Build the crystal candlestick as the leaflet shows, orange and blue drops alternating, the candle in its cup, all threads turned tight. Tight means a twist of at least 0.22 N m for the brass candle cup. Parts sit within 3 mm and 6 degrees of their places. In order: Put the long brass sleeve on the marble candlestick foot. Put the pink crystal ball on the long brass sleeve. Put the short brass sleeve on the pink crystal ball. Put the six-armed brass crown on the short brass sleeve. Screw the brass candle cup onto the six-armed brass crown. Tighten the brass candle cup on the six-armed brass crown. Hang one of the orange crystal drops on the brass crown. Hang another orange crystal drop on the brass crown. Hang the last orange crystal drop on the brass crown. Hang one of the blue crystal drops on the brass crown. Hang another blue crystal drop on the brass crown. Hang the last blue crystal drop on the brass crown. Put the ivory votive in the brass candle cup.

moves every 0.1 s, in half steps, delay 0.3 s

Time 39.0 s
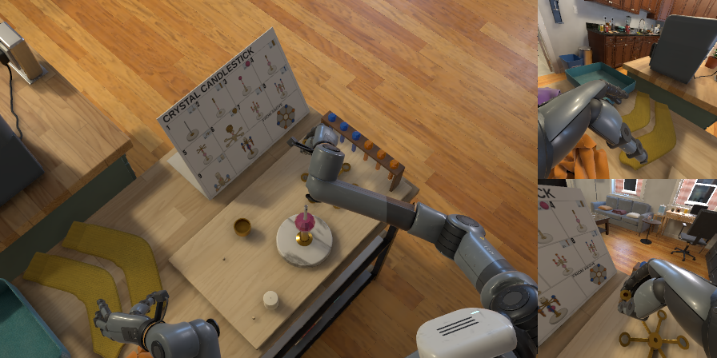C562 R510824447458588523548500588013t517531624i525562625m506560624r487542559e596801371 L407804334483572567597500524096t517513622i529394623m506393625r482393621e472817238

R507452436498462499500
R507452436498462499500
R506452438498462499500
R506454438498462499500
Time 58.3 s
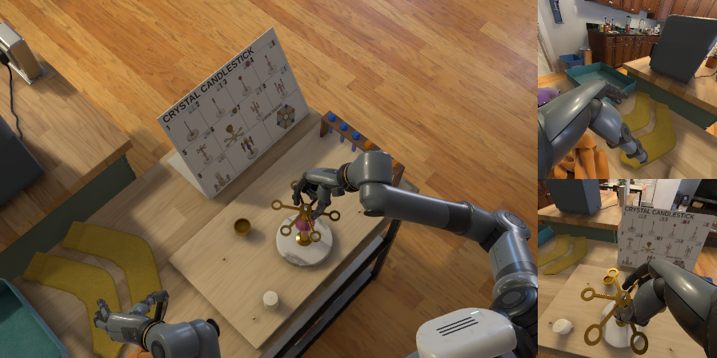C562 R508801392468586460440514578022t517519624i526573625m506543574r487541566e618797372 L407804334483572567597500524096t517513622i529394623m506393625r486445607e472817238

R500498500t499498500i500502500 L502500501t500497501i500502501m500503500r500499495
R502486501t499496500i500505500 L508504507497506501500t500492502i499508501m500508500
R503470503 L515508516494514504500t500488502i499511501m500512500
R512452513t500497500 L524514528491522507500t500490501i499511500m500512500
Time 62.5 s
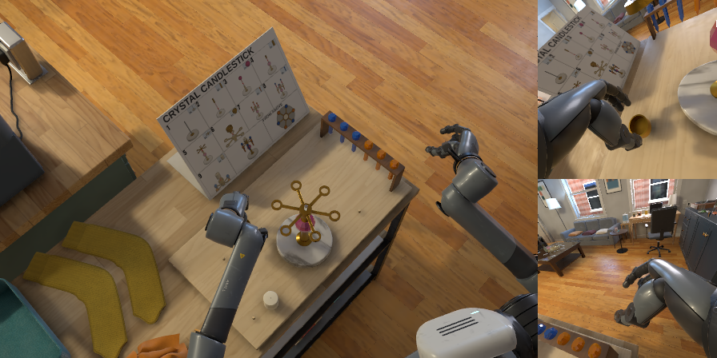C562 R592804437452572550572500570029t517515624i526578625m506543574r487541566e650810334 L466835399500600500497500400060t517491624i527415625m506415625r487460567e451795286

L500530500t500495500i500505500m500505500
L501522498m500505500e501502496
L501512498t500496500i500505500m500505500
Lt500496500i500505500m500505500
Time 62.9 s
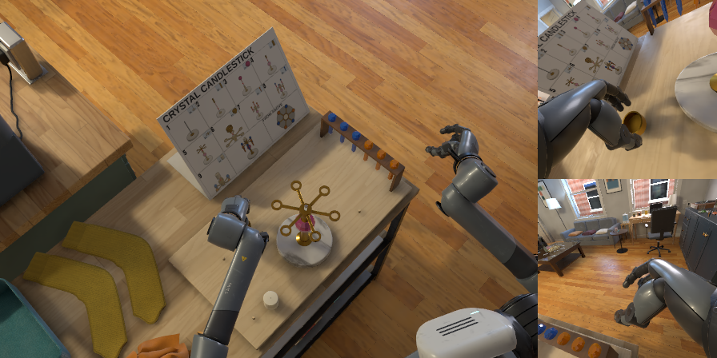C562 R592804437452572550572500570029t517515624i526578625m506543574r487541566e650810334 L467842399500600499497499400057t517490624i527417625m506416625r487460567e453798285

Li500505500m500505500
Lt500501500i500505500m500505500
Li500505500m500505500
Li500502500m500501500
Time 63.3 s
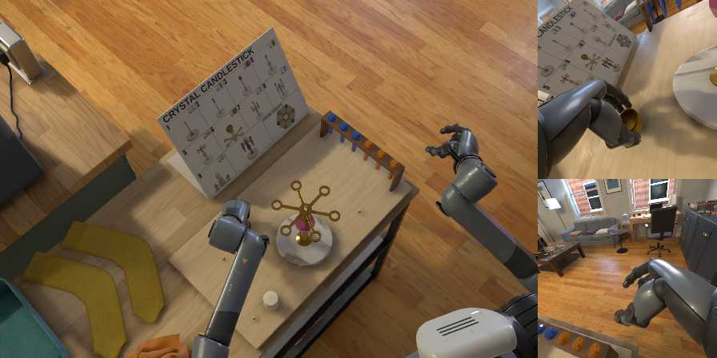C562 R592804437452572550572500570029t517515624i526578625m506543574r487541566e650810334 L467845398500600500497500400047t517486624i526422625m506422625r487460567e453798285

Lt500495500m500501500r500500499
Lt500490499i500502499m500502499r500500497
Lt500487498i500504499m500504498
Lr500500497
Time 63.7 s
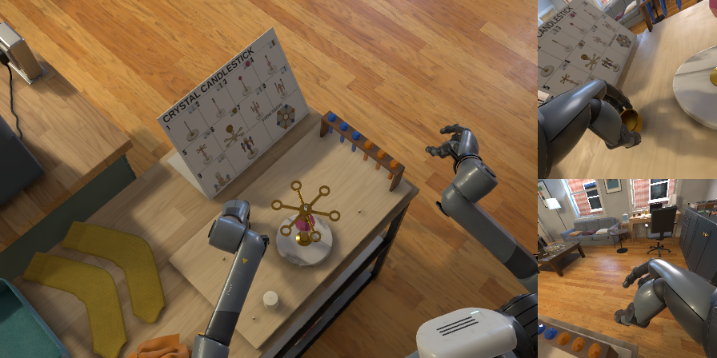C562 R592804437452572550572500570029t517515624i526578625m506543574r487541566e650810334 L467845399500600500497500400044t517487624i526427625m506426625r487460567e453798285

L500496500i500506499m500506498r500500497
L500480500m500507499r500500497
L500462500r500500497
L503448497t501489499m500506499r500500497
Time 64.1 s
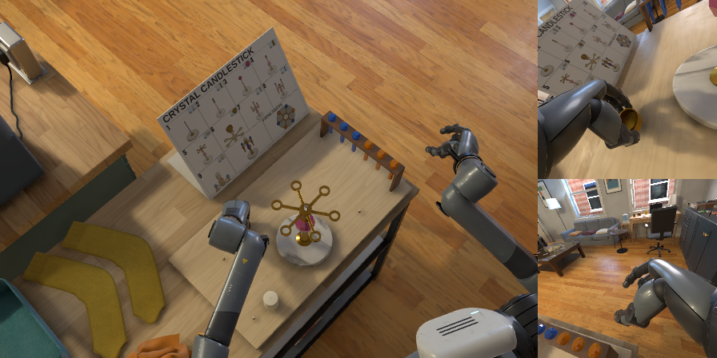C562 R592804437452572550572500570029t517515624i526578625m506543574r487541566e650810334 L467845398500600499497499400041t516483623i526426624m506426624r487460563e453798285

L507438492500498500500
L515422482500494500500t502489499r500499497
L521408473500490500500
L525402467500488500500
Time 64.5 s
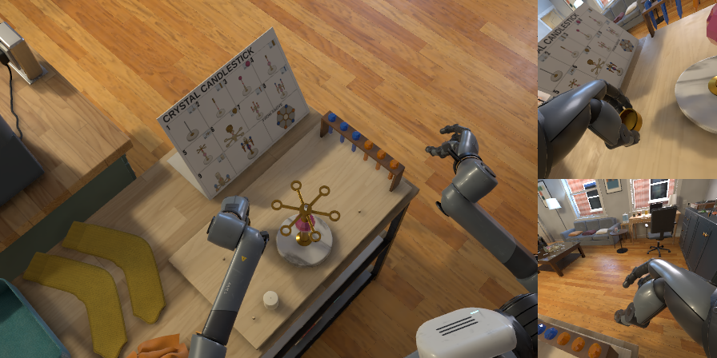C562 R592804437452572550572500570029t517515624i526578625m506543574r487541566e650810334 L467835398500600500498500400041t516484623i526427624m506426625r487460559e451795285

L528398466498486499500r500499499
L528400466498486499500
L527400467498486499500
L529398468498486499500e487464517
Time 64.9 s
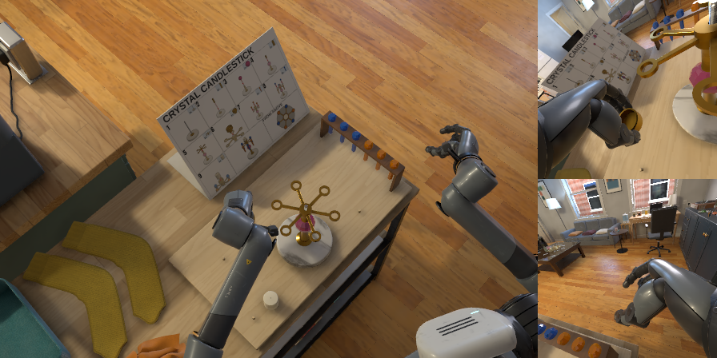C562 R592804437452572550572500570029t517515624i526578625m506543574r487541566e650810334 L471817392500600500506500400041t517484624i526427624m506426625r487459557e448792283

L535402470498486499500
L557420485498486499500
L580444502498484499500
L585470517499486502500
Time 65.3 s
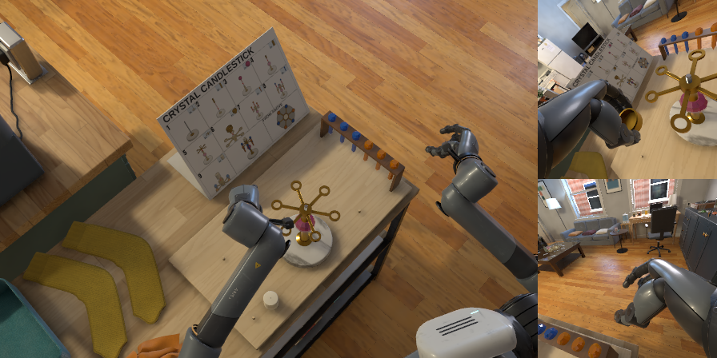C562 R592804437452572550572500570029t517515624i526578625m506543574r487541566e650810334 L477796385500600500516500401041t517484624i526427624m506427625r487458557e446786285

L574490523499490502500
L555498518498494499500
L534500511501496498500
L518498504
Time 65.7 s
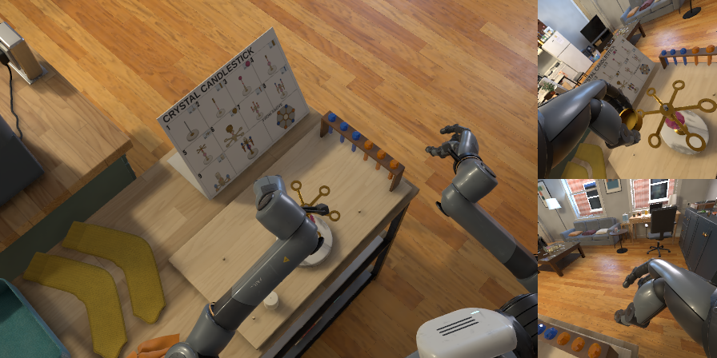C562 R593804437452572550572500570029t517515624i526578625m506543574r487541566e650810334 L495786386499600500527500404041t517484624i526427624m506427625r487458557e451781299

hold
L500500500500500500500
hold
hold
